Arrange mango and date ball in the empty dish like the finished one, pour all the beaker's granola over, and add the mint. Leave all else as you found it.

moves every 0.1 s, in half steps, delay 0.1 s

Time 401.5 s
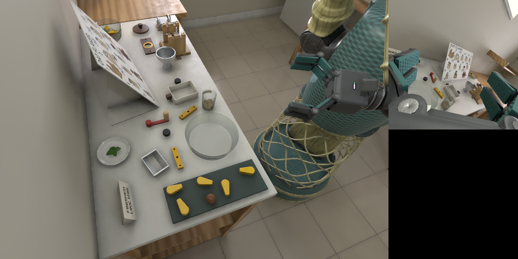C556 R552583341404508526522469593112e594504418

hold
B495500500
B481500500
B467500500
B459500500
B460500500
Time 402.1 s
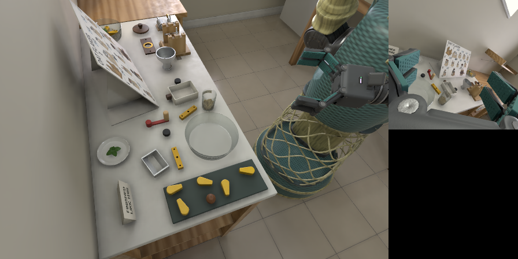C556 R562583349404507526523469593112e604504426

B471500500
B486500500
hold
hold
hold
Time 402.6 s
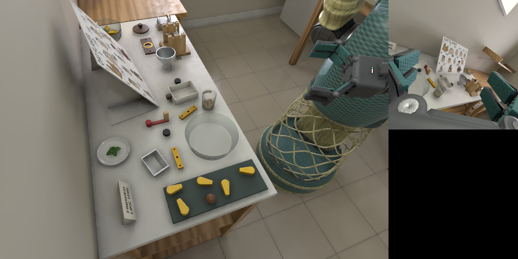C556 R568584354404508526522469593112e610504431

hold
R491508492498498499460
R482518481498494496460
R467530466495488489460
R453542452491484485460
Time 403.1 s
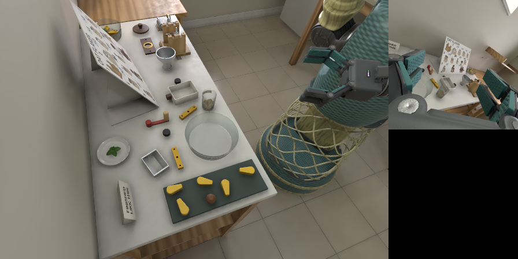C556 R564587350403512521517471594076e605506429

R436554437488474478480
R430566425486466470500
R426570423486462462500
R425568422489460459500
R427568421492458457500
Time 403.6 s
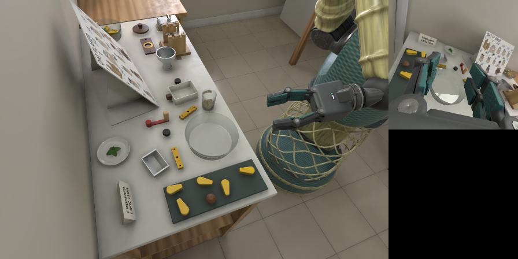C556 R545604330409541491482482597056e578517434

R429566422495458456500
R428568424500460457500
R427570421502460456500
R427568421505464460500
R426566423509468465500
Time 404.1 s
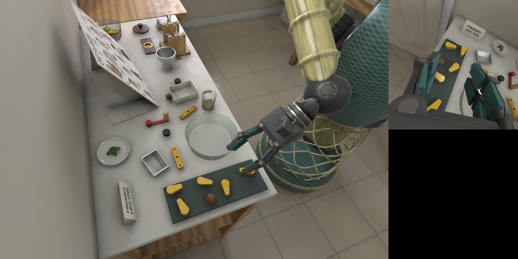C556 R525623309440572465446495584056e550540439

R433560427509474472500
R441554437506480480500
R458538455502488489500
R472524470501494496500
R485512483
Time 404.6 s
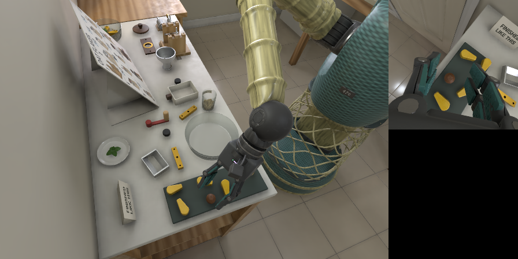C556 R512636295458583463433500575056e541555432

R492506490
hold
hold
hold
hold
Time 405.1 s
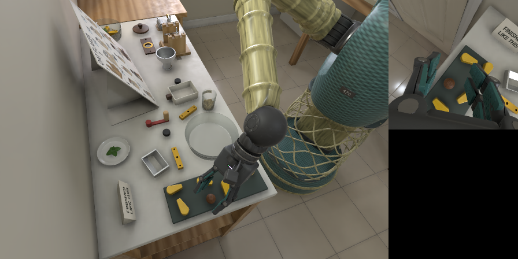C556 R510637293459583462433500574056e540558429

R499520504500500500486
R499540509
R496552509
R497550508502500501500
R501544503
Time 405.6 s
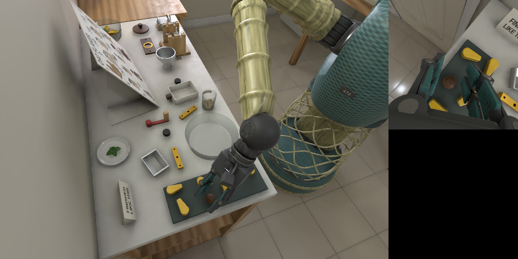C556 R509647295459583463433500574042e538561429

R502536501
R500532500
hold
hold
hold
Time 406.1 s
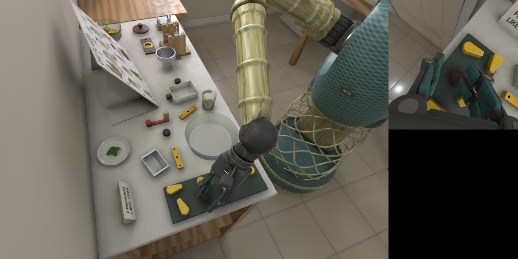C556 R509650295457583463433498574041e538562428

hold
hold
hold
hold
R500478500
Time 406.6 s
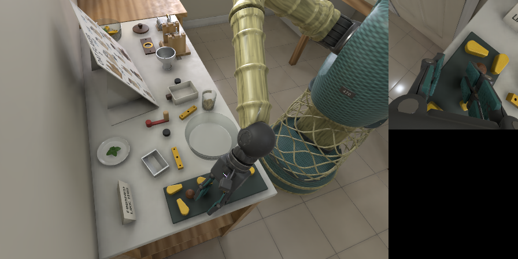C556 R509652295458583463433499574042e537563428

R500460500
R491440503500508500500
R475432510500518500500
R443452518498530499500
R414482525497542501500
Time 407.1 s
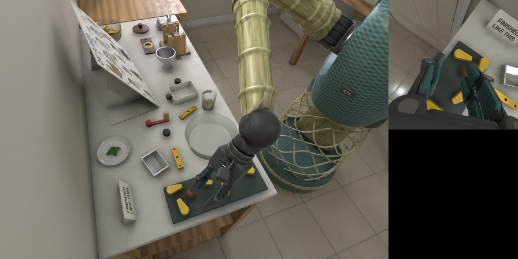C556 R503638297454583468443500582042e540558429

R410500527500540500500
R430500523500530500500
R453496517499520502500
R470498509501510503500
R486502503502504501500
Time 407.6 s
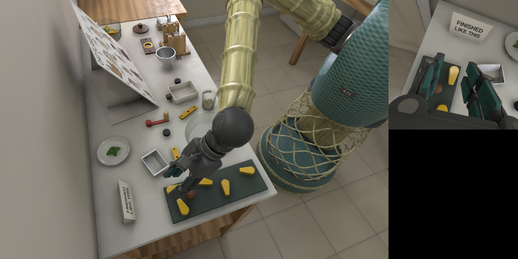C556 R486638302448583480465501594042e540560426

R497500501
hold
hold
R498520503500498500489
R497538505500496500500
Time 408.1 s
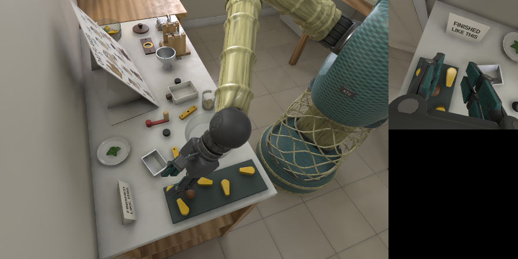C556 R485640303448583480465500594039e539560426

R496548507
R498546503500498500500
R500540500
R500532500
R502520501
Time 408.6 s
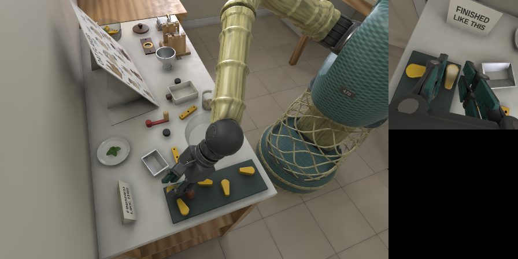C556 R484651304448583480464500593031e537565426

hold
hold
hold
R500498500500500500487
hold
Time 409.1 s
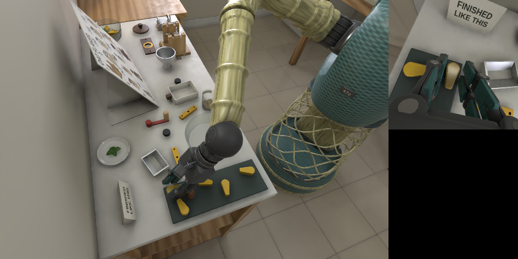C556 R484652304448583480464500593031e537565426

hold
R500500500500500500495
R500498500
R500480500
R502460501500498500500
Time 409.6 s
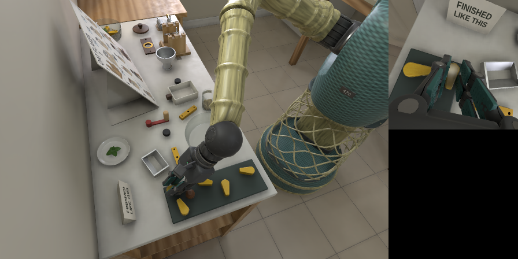C556 R484651304448583480464500593020e537564426

R508436510500492500500
R518424526500486500500
R535440559500474500500
R553472587502464501500
R562492603501458498500
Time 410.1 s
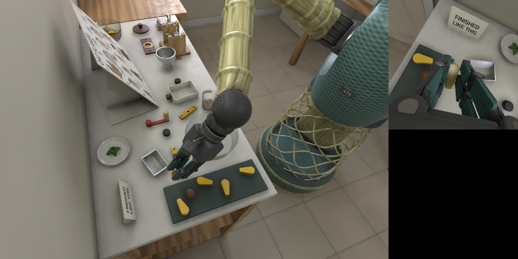C556 R492636316452582470447500585020e536556446

R563500604502456497500
R561502600501458498500
R559502596501462498500
R550502581501470498500
R540502560502480497500
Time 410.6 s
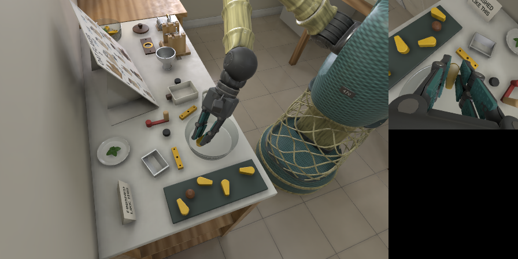C556 R507635342465582455420500560020e533559483

R525502535504490498500
R514502519503496499500
R507502507
hold
hold
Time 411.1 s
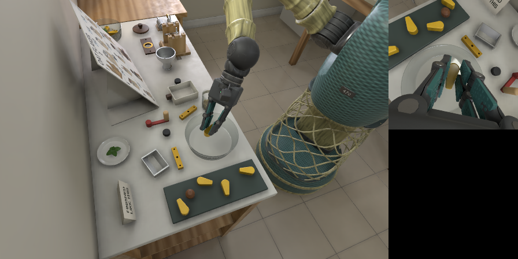C556 R511636347468583454417500556020e534560489

hold
R500500500
hold
R498506496
R496518488
R492534480
R489548473498498499500
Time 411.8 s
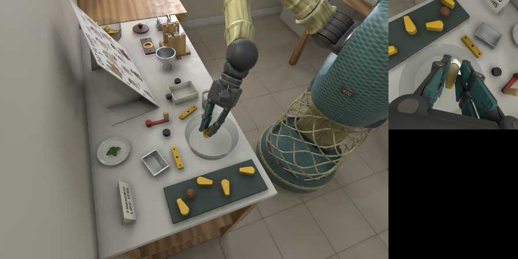C556 R510639345468583454417500556020e532561486

R489554476
R489550483
R495540489
R501530496
R501518498
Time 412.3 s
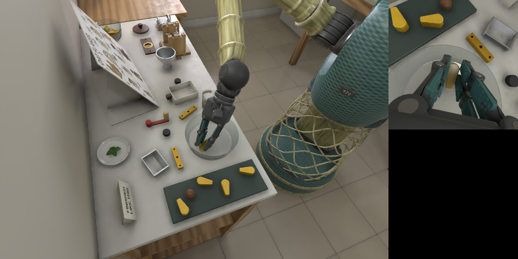C556 R508651341469583453417501556020e529565480

R500506500
R500504500
hold
hold
R500500500
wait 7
R500500500500500500510
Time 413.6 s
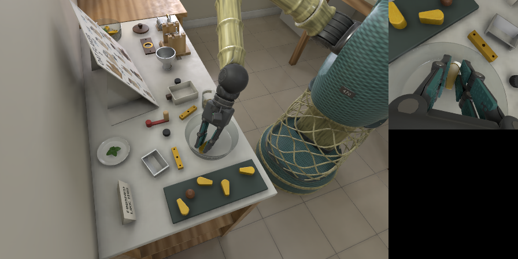C556 R508653341469583453417501556020e529565480

hold
hold
hold
R501494498
R503478499
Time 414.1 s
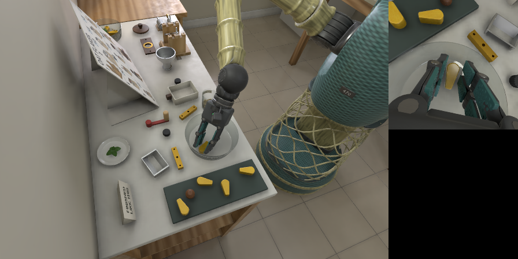C556 R507652341469583453417501556030e529565480

R501456496
R495434475500502500500
R486428448502504501500
R476454413502508501500
R469484386500512500500
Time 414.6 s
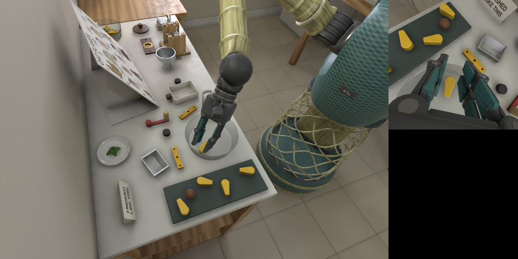C556 R505638330468583455419500558030e532559470

R465502374499512502500
R466502377499512502500
R473502399499510502500
R479502422499506502500
R485502450499504502500
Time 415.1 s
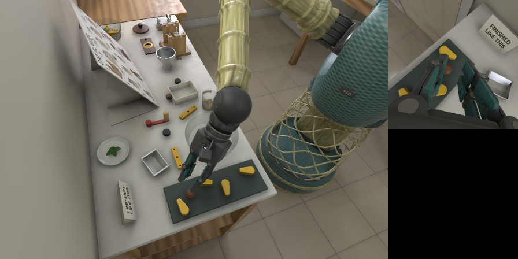C556 R496638301464584458425500566030e534562440

R491500473
R498500489
hold
hold
hold
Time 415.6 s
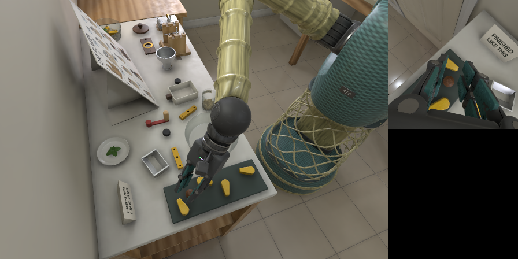C556 R495638297463583458425500566030e535563436

R499520502499502502510
R495538504499504502500
R495548504500504500500
R496546502
R500542500
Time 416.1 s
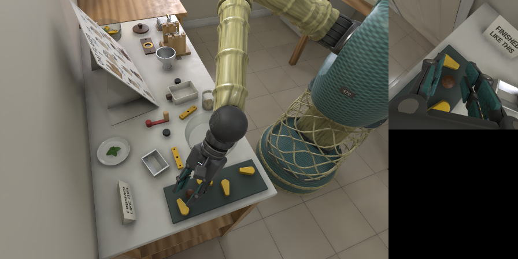C556 R494648298462583459427500568040e534565434

R500534500
R502518501
hold
hold
hold
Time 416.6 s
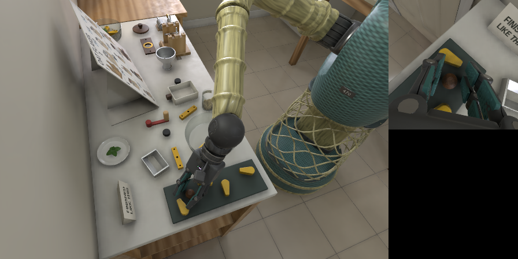C556 R494652298462583459427500568040e533567433

R501500498500502500485
hold
hold
hold
R500498500500500500497
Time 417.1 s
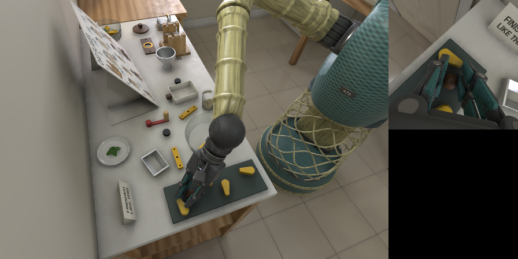C556 R494652298461583459427500569026e533567433

R500498500
R500496500
R500482500
R502464501
R504438508
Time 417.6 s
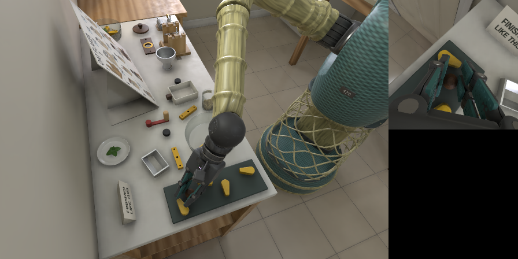C556 R494648298461583459427500569025e534565434

R508424520
R521438552
R533462584
R540482603
R542496607
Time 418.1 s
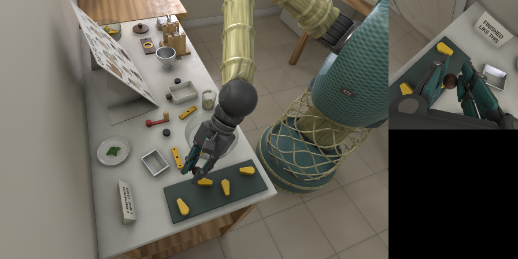C556 R501635315461582459427500569025e535556452

R544502608
R544502608
R542502604
R538502595
R532502576
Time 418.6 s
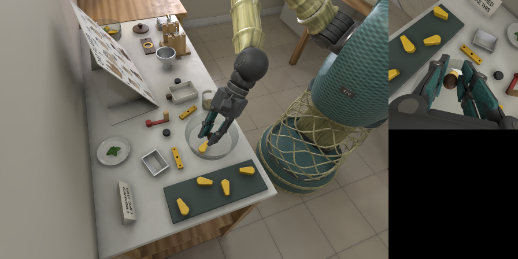C556 R512635342461582458427500568025e537552480

R525500557
R514502533e500508533
R506502516
R503502507
R501500503501502498500
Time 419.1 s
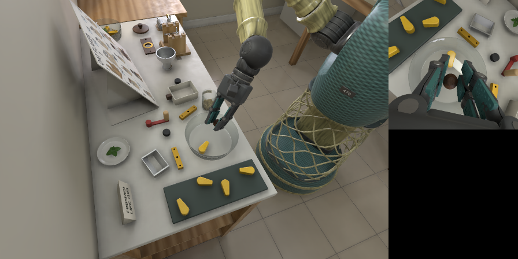C556 R516635351461582459427500569025e537554489

hold
hold
R496514495500494500500
R494528491500488500500
R487546487500482500500
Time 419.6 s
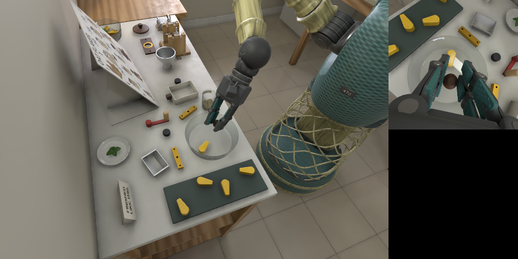C556 R515638351463583458425500566025e536556489

R485554486500478500500
R490554486500484500500
R495548489
R497534493
R499522497500500500500
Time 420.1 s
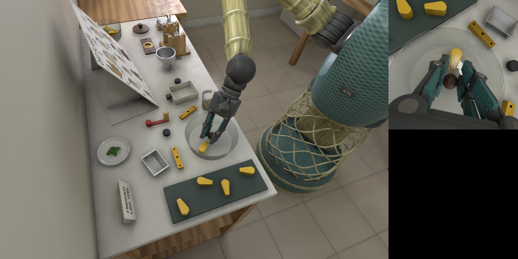C556 R513651347468583454418500557025e532562486

R500512500
hold
hold
hold
R502498501500500500511
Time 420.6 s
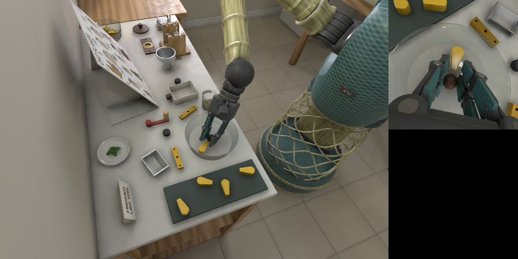C556 R512653347468583454418500557025e531563485

hold
R500500500
hold
R501490498
R501470498
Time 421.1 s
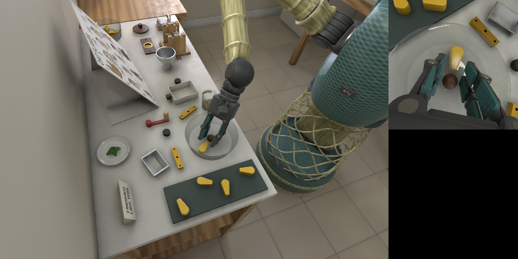C556 R512652348468583454418500557036e531562485

R498446492500498500500
R493424481500492500500
R485432457500478500500
R476462424500460500500
R467490404500448500500
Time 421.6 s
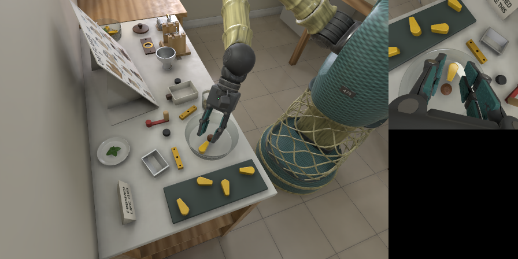C556 R509637338476583450409500542036e532561482

R468502407500446500500
R471502416499444502500
R475504421499444502500
R475506421498444499500
R473506420498444499500
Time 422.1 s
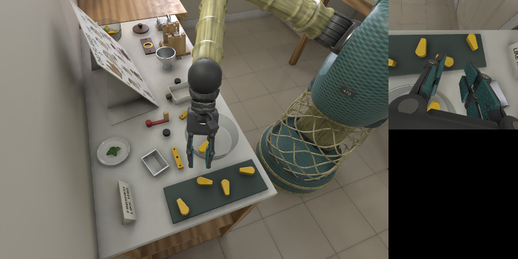C556 R501638315506583445400501491036e523580463

R472506419499446502500
R472504415499448502500
R476504420499456502500
R480504432499468502500
R485502454499480502500
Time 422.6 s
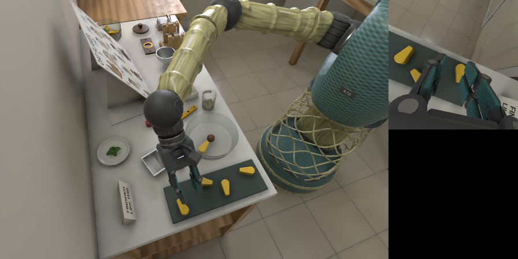C556 R493639295529583452414501449036e524595431

R491500473499490502500
R496500488
hold
R501498498
hold
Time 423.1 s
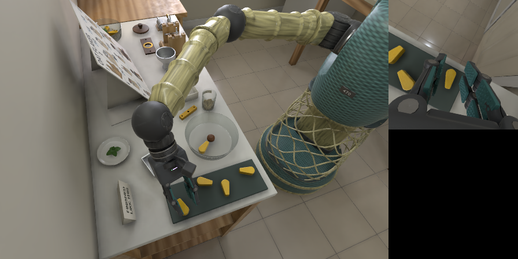C556 R492639291531583453416500445036e525597425

hold
hold
R497516501
R496534499
R494546498
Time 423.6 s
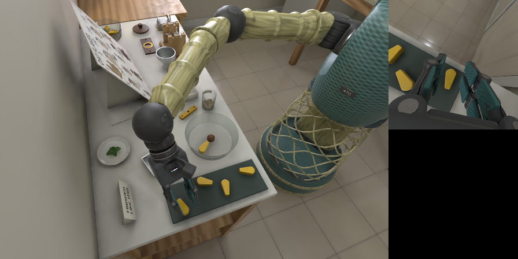C556 R491642291530583453416500445036e525598425

R496544499
R498536499
R500528500
R502518501
hold
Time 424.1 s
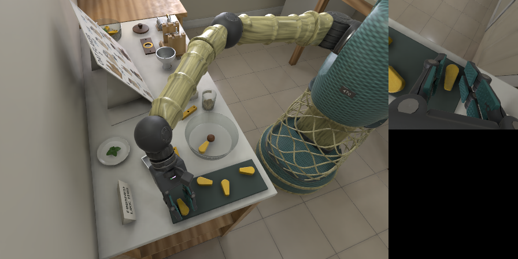C556 R491652291531583453416500445036e524603425

hold
hold
hold
hold
R500498500500500500483
hold
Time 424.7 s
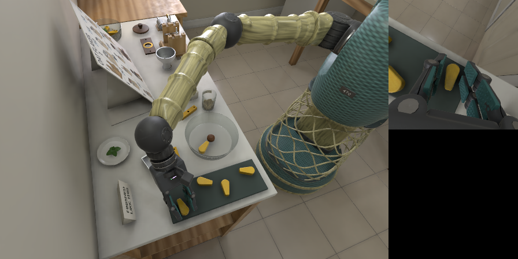C556 R491652291530583453416500446034e524603425

R501500498
hold
R500490500
R500472500
R504448505
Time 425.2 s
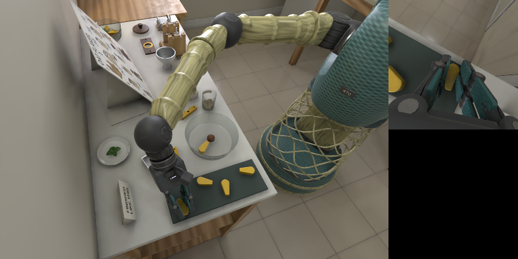C556 R490649291530583453416500446021e524602425

R511428517500498500500
R521432545
R534458580500496500500
R543484602
R547496610499494497500
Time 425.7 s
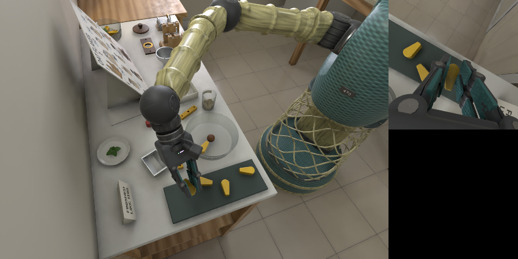C556 R497636306531583454417499444021e521594444

R552500611499494497500e487490625
R550502609501494498500
R548500608501494498500
R546500602501494498500
R540502588
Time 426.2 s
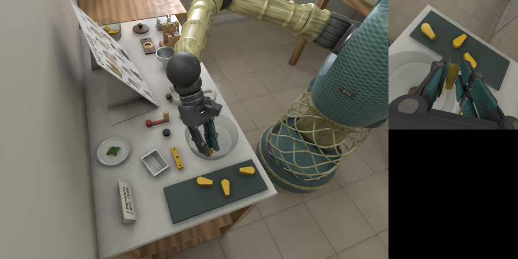C556 R510636335533583454420499440021e519592477

R533502567501496498500
R523502546
R512500525
R505500511
hold
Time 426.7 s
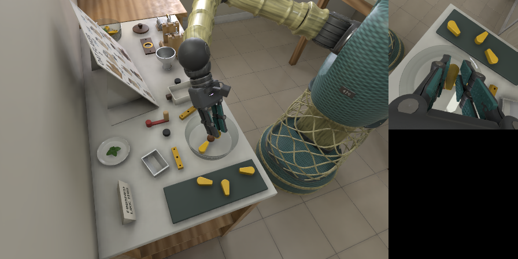C556 R515636346534583455421499439021e520593488

hold
R503500499
hold
R505506496
R509516489
R514532483
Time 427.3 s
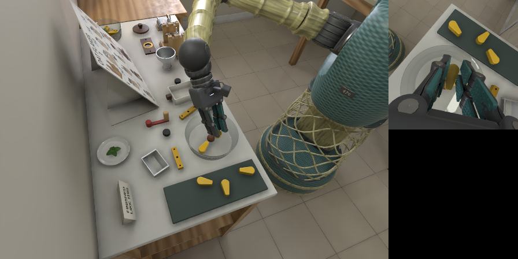C556 R516637346534583455421500439021e520594488

R520546477503500499500
R521550478
R515548484500500500500
R508540491
R503530495
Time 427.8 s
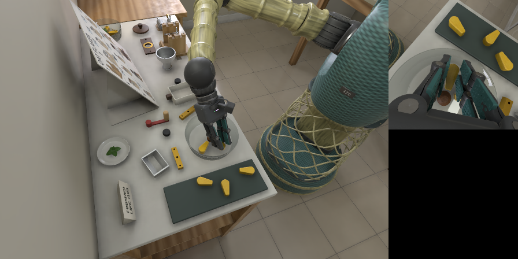C556 R520649341534583456421500439021e519597483

R503518499
R503506499
hold
hold
R500502500500500500509
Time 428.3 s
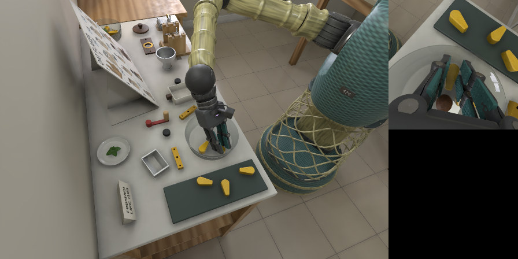C556 R521652341534583456421500439021e518598483

hold
hold
hold
R501496498
R501480498
